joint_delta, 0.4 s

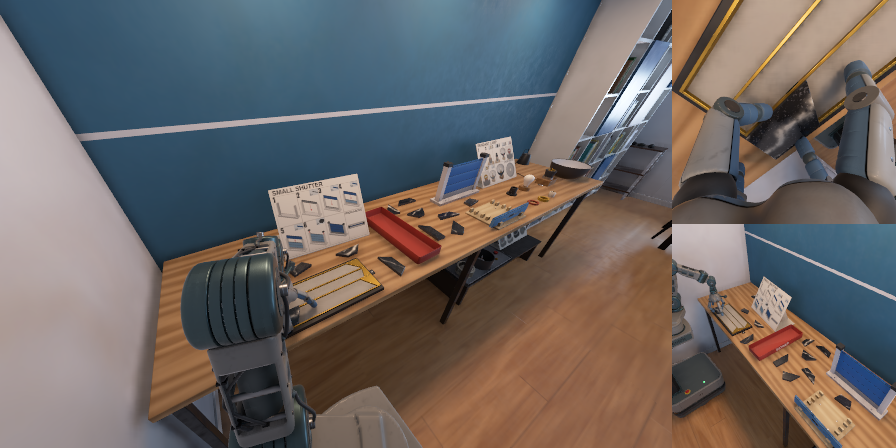R joints -55 76 7 122 1 53 163, 440 18 797, -3 0 -100, -100 9 3, 51, tips 0 -34 157, 103 0 153, 0 36 157, -103 0 153. Torso joints 440. Base. Head -34 34. Camera 13 113 1430, 68 -47 -57, -57 -82 0

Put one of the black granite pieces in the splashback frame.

R499503497503496496501510t500495500i499500500m500505500r500500500 B500500500
